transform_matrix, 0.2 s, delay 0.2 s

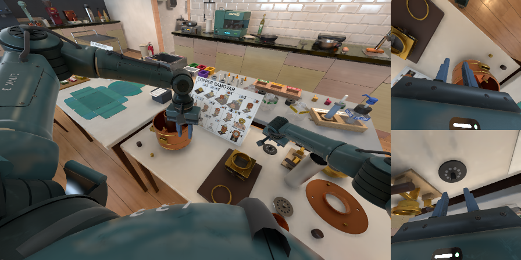R 678 -195 74, 46 -29 -84, 53 85 0, 36. L 419 200 229, -6 -2 -100, -15 99 -1, 30. Base. Head 22 45. Camera 105 30 603, 66 26 -70, 37 -93 0
right matrix: -0.711 0.530 0.462 0.678 0.445 0.848 -0.288 -0.195 -0.545 0.001 -0.839 0.074; gripper: 0.036
left matrix: -0.988 -0.146 -0.060 0.419 -0.145 0.989 -0.019 0.200 0.062 -0.010 -0.998 0.229; gripper: 0.030
base: 0.000 0.000 0.000
head: 0.381 0.780

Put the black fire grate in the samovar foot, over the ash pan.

right matrix: -0.707 0.530 0.469 0.682 0.446 0.848 -0.285 -0.197 -0.549 0.008 -0.836 0.047
left matrix: -0.987 -0.146 -0.060 0.420 -0.145 0.989 -0.019 0.199 0.062 -0.010 -0.998 0.229
